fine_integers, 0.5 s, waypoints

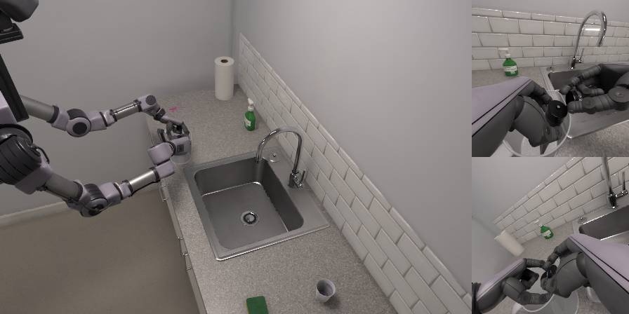R 647 26 180, 32 85 -41, 90 -41 -15, 8, tips 15 30 125, 22 63 126, 5 44 74, -11 40 66, -27 38 59. L 662 54 130, -17 -58 -79, -96 28 1, 35, tips 15 -21 124, 22 -69 126, 5 -71 125, -12 -43 56, -28 -41 51. Base. Camera 66 -1089 1221, 46 56 -68, 79 -61 3
64725,2643,17991,-18865,-10931,-10924,829,1476,2997,12460,2186,6292,12559,500,4360,7432,-1132,4031,6616,-2708,3776,5904,66180,5383,13047,15447,-20524,5140,3450,1473,-2059,12403,2247,-6942,12582,500,-7077,12529,-1176,-4275,5600,-2784,-4057,5065,0,0,0

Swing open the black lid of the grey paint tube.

63988,1197,17670,-18858,-10934,-10928,839,1490,3022,12462,2152,6251,12573,500,4372,7389,-1156,3972,6559,-2724,3761,5882,66177,5374,13046,15448,-20514,5137,2006,1673,-3259,12203,2157,-6236,12434,500,-6545,12411,-1165,-4279,5592,-2762,-4064,5058,-2,0,0
